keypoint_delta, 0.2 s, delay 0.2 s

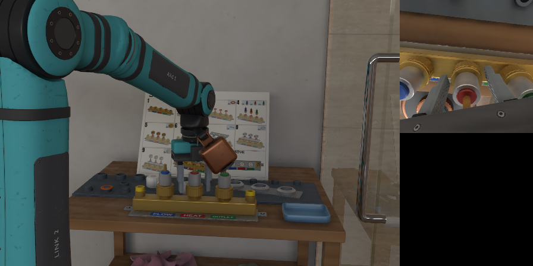R -11 354 1139, 0 100 0, 98 0 22, 57. Camera 421, 0 19 98, 100 -1 0

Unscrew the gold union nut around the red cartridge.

R500500500529500507471500493
